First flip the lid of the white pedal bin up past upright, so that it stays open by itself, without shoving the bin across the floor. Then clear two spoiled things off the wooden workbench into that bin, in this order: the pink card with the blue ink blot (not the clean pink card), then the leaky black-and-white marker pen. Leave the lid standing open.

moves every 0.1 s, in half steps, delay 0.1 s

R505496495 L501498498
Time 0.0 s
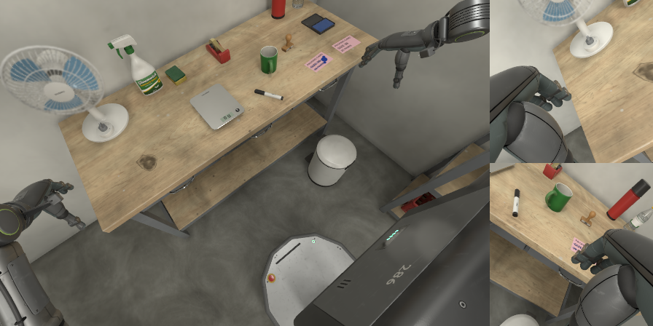C564 R604641398500600500440500580114t518487647i525624648m505625649r485625645l467623622e689546344 L367641288500600500560500420114t518513647i525376648m505376649r485375645l467377622e409630199

E496489
E485464
E471432
E460407
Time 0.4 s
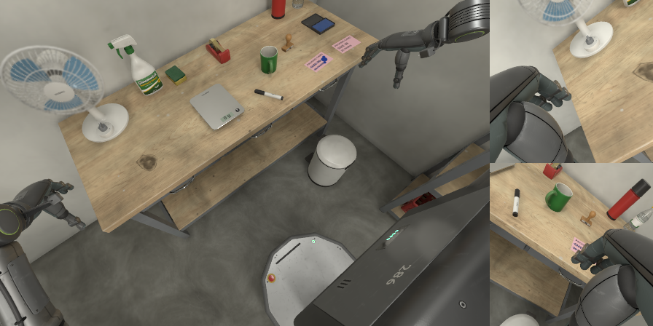C564 R604641398500600500440500580114t518487647i525624648m505625649r485625645l467623622e689546344 L367641288500600500560500420114t518513647i525376648m505376649r485375645l467377622e409629199

E458401
E465418
hold
hold
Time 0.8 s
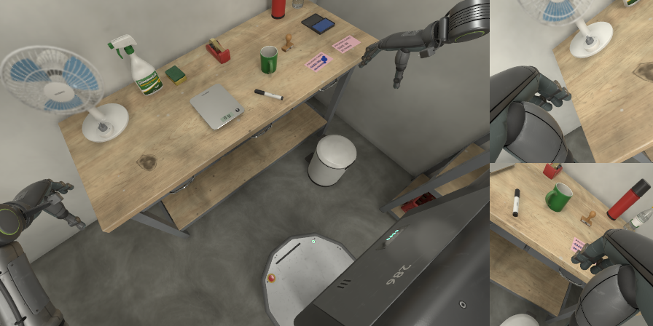C564 R604641398500600500440500580114t518487647i525624648m505625649r485625645l467623622e689546344 L367641288500600500560500420114t518513647i525376648m505376649r485375645l467377622e409629199

hold
hold
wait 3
Rt503501501i500502499
Rt532521503i501508497m500507499r500502499
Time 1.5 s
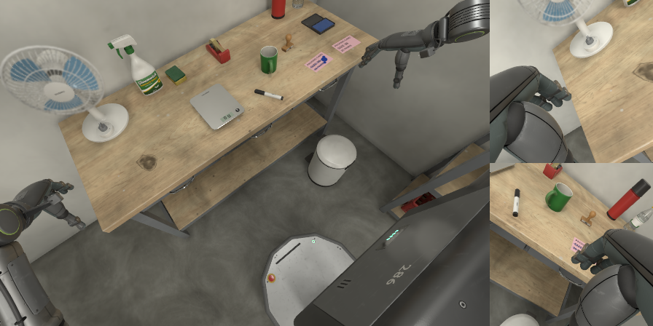C564 R604641398500600500440500580114t518487647i525624648m505625649r485625645l467623622e689546344 L367641288500600500560500420114t518513647i525376648m505376649r485375645l467377622e409630199

Rt564556490i503527486m500524496r499514495l498504498
Rt565588467i506541472m500544483r497531486l494509494
Rt526601447i506536471m501539481r495536480l489517486
Rt486579453i504521480m501529480r496525483l489519482
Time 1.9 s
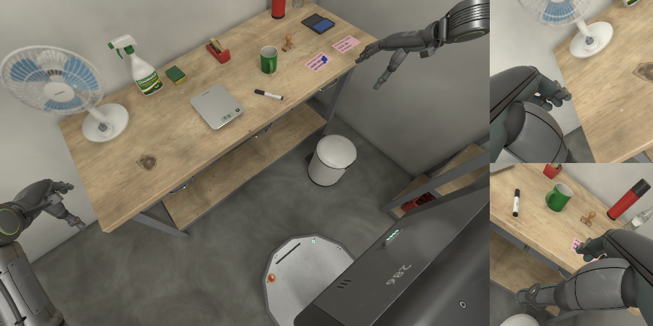C564 R604641398500600500440500580091t585542636i528649636m505652643r484642639l464626620e689546344 L367641288500600500560500420114t518513647i525376648m505376649r485375645l467377622e409630199

Rt474543475i501509490m500514488r498512490l493513487
Rt488513492i500503496m500506493r499506494
Rt495503499i499487508m500496503r499500499l499501498
Rt501498502i497459514m500467518r501482511l500495503
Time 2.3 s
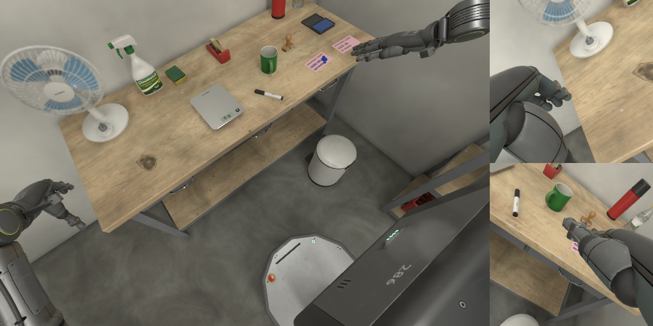C564 R604641398500600500440500580036t572620590i531666621m505681623r480668621l454642607e689546344 L367641288500600500560500420114t518513647i525376648m505376649r485375645l467377622e409630199

Rt503496503i497439506m500437517r503452516l503474511
Rt504496502i498450493m500436502r504441508l506454505
Rt504496501i499476492m500460493r503450492l507452493
Ri500492496r502473490l504472489
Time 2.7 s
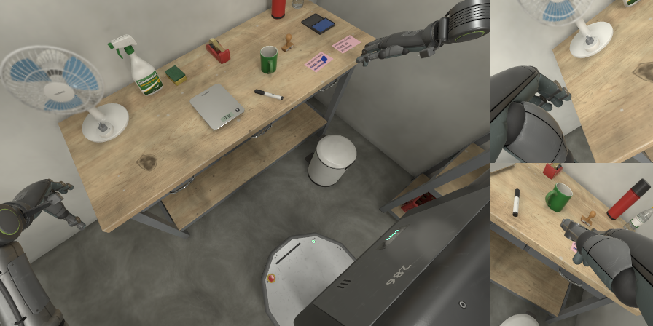C564 R604641398500600500440500580000t575617593i528604630m505618640r483620636l458610620e689546344 L367641288500600500560500420114t518513647i525376648m505376649r485375645l467377622e409630199

Rt501498502i500497498m500493497
Rl501497498
hold
R506494499502500499500
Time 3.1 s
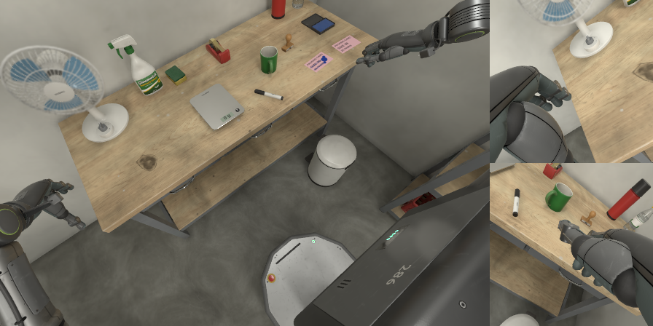C564 R604641398500600500440500580000t577614595i528596625m505601633r485593626l463582609e689546344 L367641288500600500560500420114t518513647i525376648m505376649r485375645l467377622e409630199

R509490505e500504500
R513486514505502496500e504510500
R517482521506502493500e508518498
R521480530507504492500e511524499
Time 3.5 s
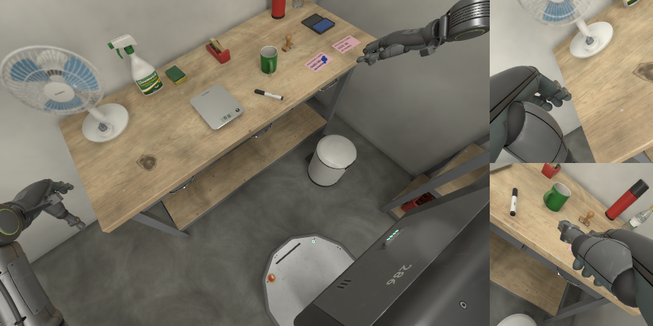C564 R605640400501600501441500581000t576614595i528596625m505600633r485593626l463582609e689547344 L367641288500600500560500420114t518513647i525376648m505376649r485375645l467377622e409629199

R525476534508504489500e513530498
R528472540509504487500e515538499
R531470538508504485500e514546502
R531468538506502484500e513554505
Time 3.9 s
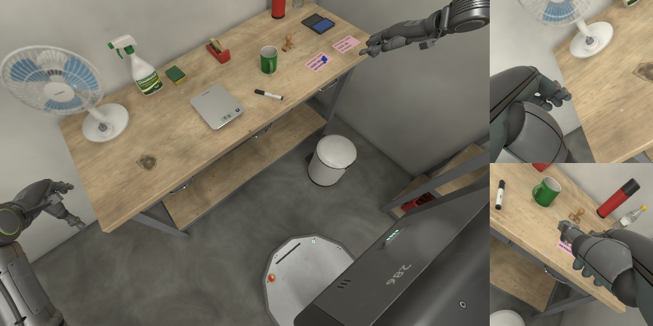C564 R609637406507600505442500582000t576614595i528596625m505600633r485593626l463582609e691551344 L367641288500600500560500420114t518513647i525376648m505376649r485375645l467377622e409629199

R532468534503502483500e512560507
R530468530500500482500e510568511
R527468525496498482500
R522470518494494483500
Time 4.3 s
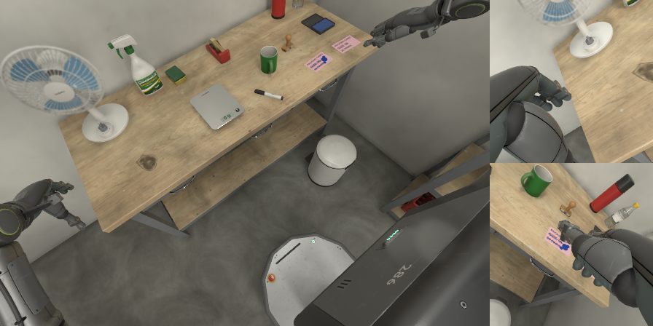C564 R613632412516598506443504582000t576614595i528596625m505600633r485593626l463582609e693558345 L367641288500600500560500420114t518513647i525376648m505376649r485375645l467377622e409629199

R518470514490492483500
R512472507488488484500
R507474501487486486500
R503476496485484487500
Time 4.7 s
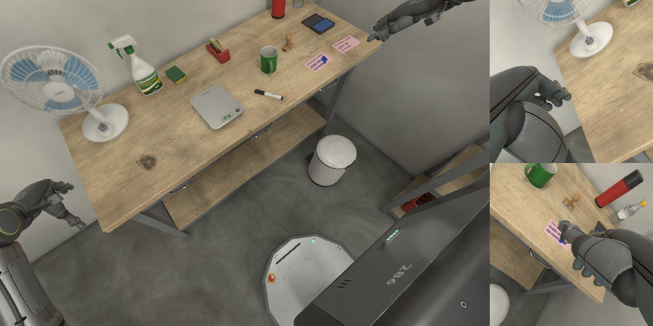C564 R616628415525597502441514579000t576614595i528596625m505600633r485593626l463582609e692568348 L367641288500600500560500420114t518513647i525376648m505376649r485375645l467377622e409629199

R498476492484482490500
R497476488484482490500
R494478487485482492500
R494482487488482493500
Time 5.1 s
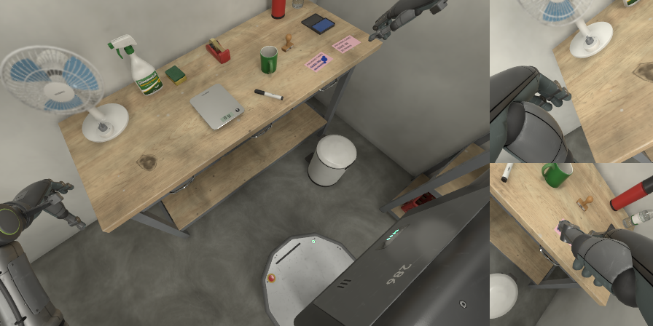C564 R616624414531595497434524572000t576614595i528596625m505600633r485593626l463582609e689576352 L367641288500600500560500420114t518513647i525376648m505376649r485375645l467377622e409629199

R495484489488484494500
R496486491492488497500
R497490493493492499500
hold
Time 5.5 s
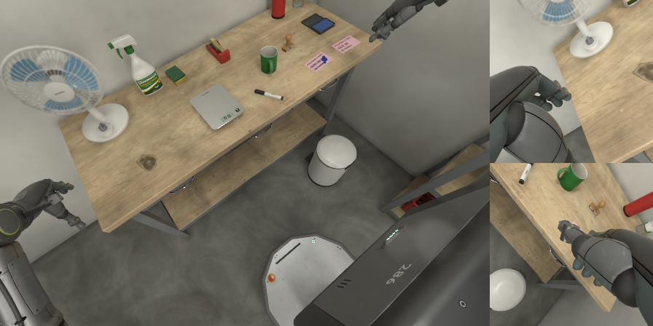C564 R615622413534594494429530564000t576614595i528596625m505600633r485593626l463582609e686580355 L367641289500600500560500420114t518513647i525376648m505376649r485375645l467377622e409629199

R500496496
hold
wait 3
R502498495
R504496494
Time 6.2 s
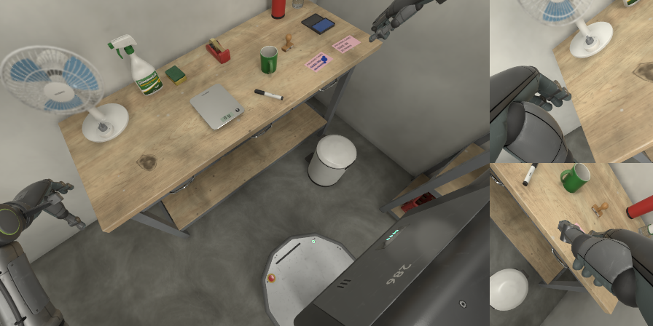C564 R615622412534594493429531563000t576614595i528596625m505600633r485593626l463582609e685582356 L367641288500600500560500420114t518513647i525376648m505376649r485375645l467377622e409629199

hold
R504494494
hold
hold
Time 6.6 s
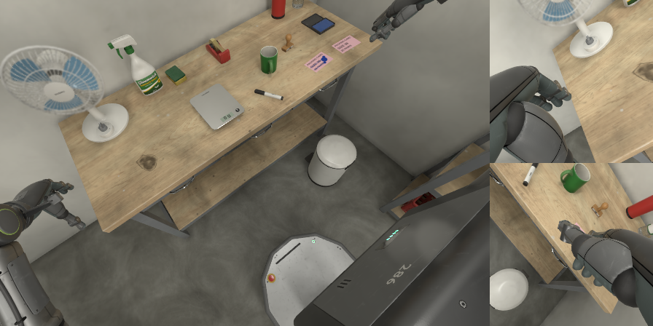C564 R615621412534594493429531563000t576614595i528596625m505600633r485593626l463582609e686581356 L367641288500600500560500420114t518513647i525376648m505376649r485375645l467377622e409629199

hold
R507526506496496497500 L516506483495506494500
R514556515494492496500 L536512468488512488500
R520592528490488494500 L556520451480518481500
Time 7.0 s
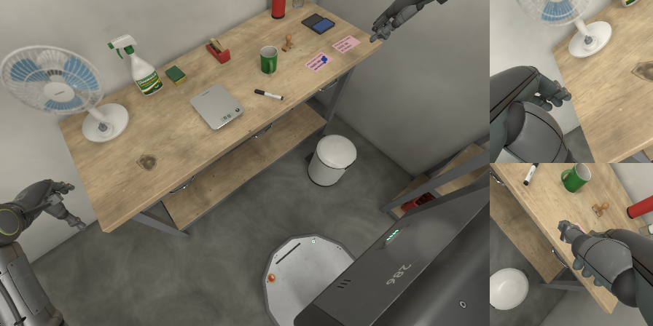C564 R615623412534594492428531562000t576614595i528596625m505600633r485593626l463582609e686581356 L368641288501600499559498419114t518513647i525376648m505375649r485375645l467377622e409629199

R525616539488486494500 L571526440475522476500
R527630543486484493500 L579528434471526472500
R529636542486484493500 L583530427470528470500
R527636538487484491500 L585530427469530468500
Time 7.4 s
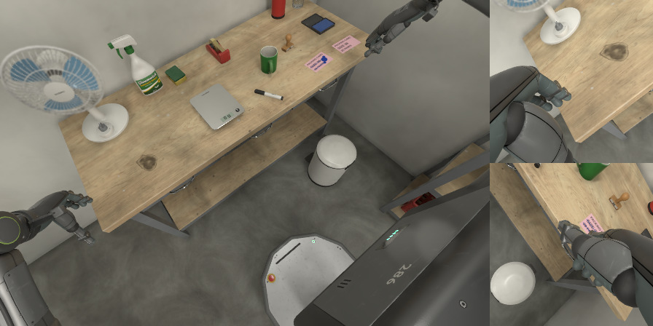C564 R619641419538592488425538554000t576614595i528596625m505600633r485593626l463582609e681598358 L379646278513598485547481414114t518513647i525376648m505375649r485375645l467377622e409629195

R527636538487484491500 L583530427472528469500
R524636537489482490500 L572526437476524472500
R524634537489482490500 L557520448481520478500
R521616530489484492500 L536512468487512486500
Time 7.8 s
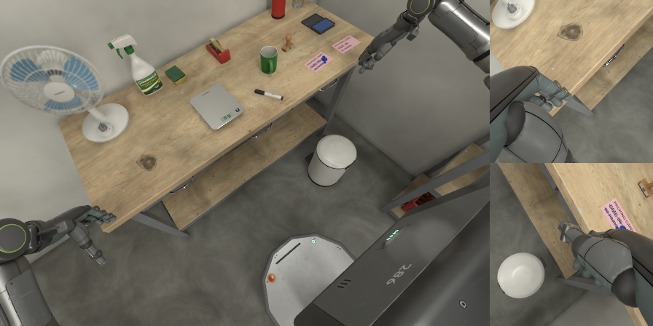C564 R624663425543589485422545544000t576614595i528596625m505600633r485593626l463582609e672617359 L392650267524592468530462413114t518513647i525376648m505375649r485375645l467377622e410630191

R516592524492488493500
R510556513 L507502492
hold
hold
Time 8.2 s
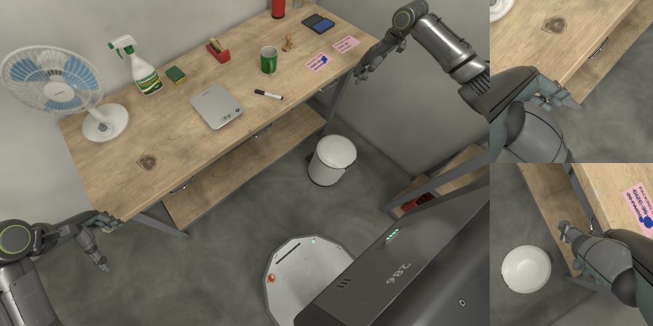C564 R626677429547586483422550537000t576614595i528596625m505600633r485593626l463582609e663627359 L396651264526589463525457413114t518513647i525376648m505375649r485375645l467377622e411632191

hold
hold
hold
hold
hold
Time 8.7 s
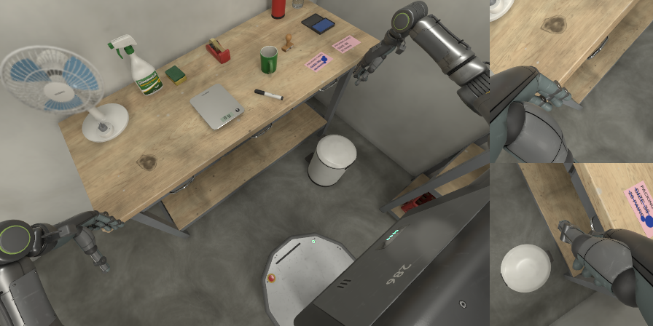C564 R627678429548586484422550537000t576614595i528596625m505600633r485593626l463582609e663628359 L396651264527589463525457413114t518513647i525376648m505375649r485375645l467377622e411632191

R500496500 L502498495
hold
hold
hold
hold
